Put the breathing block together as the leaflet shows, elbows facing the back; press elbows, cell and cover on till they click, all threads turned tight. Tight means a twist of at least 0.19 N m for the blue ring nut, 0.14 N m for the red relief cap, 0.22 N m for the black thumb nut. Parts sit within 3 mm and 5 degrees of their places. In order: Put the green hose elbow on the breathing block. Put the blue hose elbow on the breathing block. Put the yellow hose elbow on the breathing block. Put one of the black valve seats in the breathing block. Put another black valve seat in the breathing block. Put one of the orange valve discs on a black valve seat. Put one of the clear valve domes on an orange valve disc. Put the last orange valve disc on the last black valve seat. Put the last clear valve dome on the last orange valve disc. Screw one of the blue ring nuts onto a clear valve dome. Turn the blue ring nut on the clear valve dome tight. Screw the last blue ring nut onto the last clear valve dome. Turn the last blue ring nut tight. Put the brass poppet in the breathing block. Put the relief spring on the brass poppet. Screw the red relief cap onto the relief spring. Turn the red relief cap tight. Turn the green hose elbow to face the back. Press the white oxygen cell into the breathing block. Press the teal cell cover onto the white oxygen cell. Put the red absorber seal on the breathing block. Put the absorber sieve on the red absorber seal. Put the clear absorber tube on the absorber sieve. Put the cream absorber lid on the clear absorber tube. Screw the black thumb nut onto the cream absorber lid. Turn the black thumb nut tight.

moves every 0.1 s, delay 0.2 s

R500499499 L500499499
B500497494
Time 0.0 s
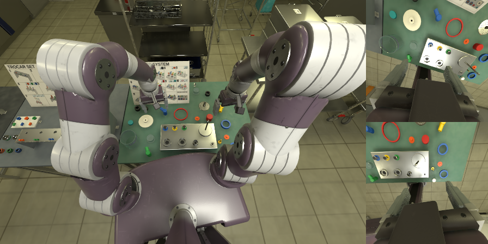C562 R549638337500600499598500519094e542531289 L466647347500600499598500519094e456541298

B499488479
B499478462
L505499499 B498471450
B498471449
B498476458
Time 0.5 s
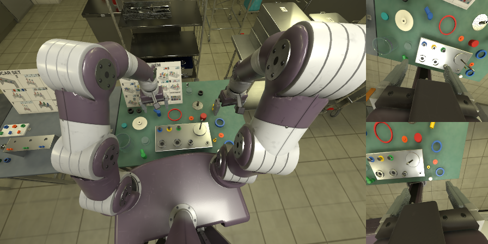C562 R550637337501600499598499519094e542531290 L467647348500600499598500519094e456541297

B499486476
hold
R491497497
hold
hold
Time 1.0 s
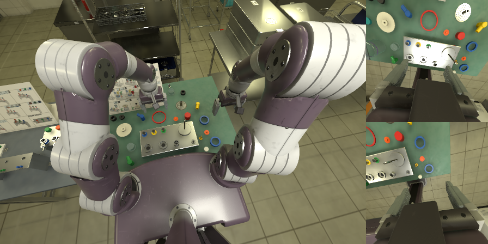C562 R548638337500600499598500519094e540530289 L465647347499600499598501519094e454541298

hold
hold
hold
hold
L497500498
